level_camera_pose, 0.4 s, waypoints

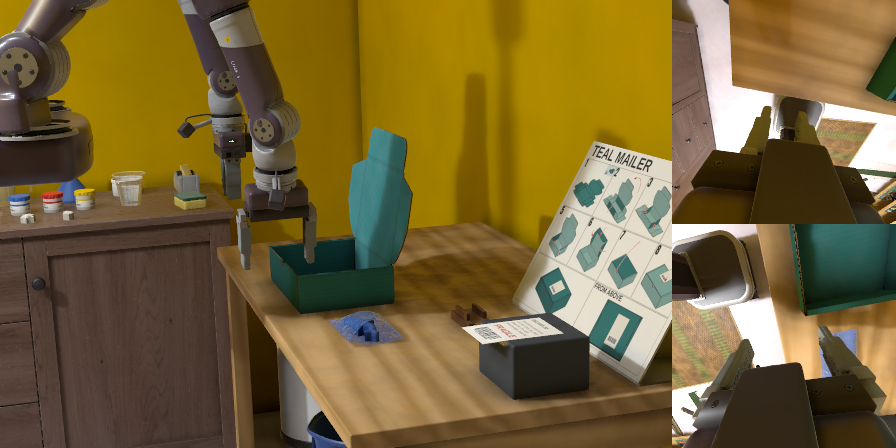R -112 433 1763, -4 99 16, 97 0 25, 94. L -224 402 2200, 0 100 0, 26 0 -97, 36. Base. Camera 1322, -1 21 98, 100 4 0
R472608691496599516597500525094 L444601800500600500526500403036 B500500500

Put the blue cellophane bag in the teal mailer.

L444601801500600500526500403036 B575428498
